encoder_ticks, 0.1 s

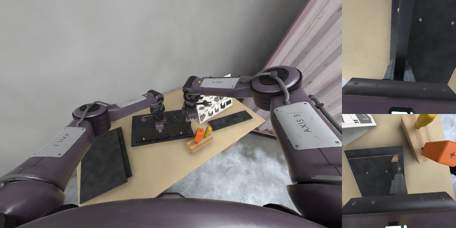R joints 96 11 -127 66 -59 19 47, 584 -109 973, 0 0 -100, -98 -18 0, 0. L joints 72 9 -97 51 -71 -8 51, 563 76 893, 0 1 -100, 99 17 0, 18. Torso joints 864. Base. Head 0 50. Camera 136 0 1571, 64 0 -77, 0 -100 0
3144,2176,606,2794,1378,2269,2588,0,2871,2155,947,2628,1235,1957,2631,18,864,0,0,2048,2047,2616

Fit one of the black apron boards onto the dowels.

3144,2176,606,2795,1379,2268,2589,0,2871,2162,950,2642,1234,1953,2637,0,865,0,0,2048,2047,2616
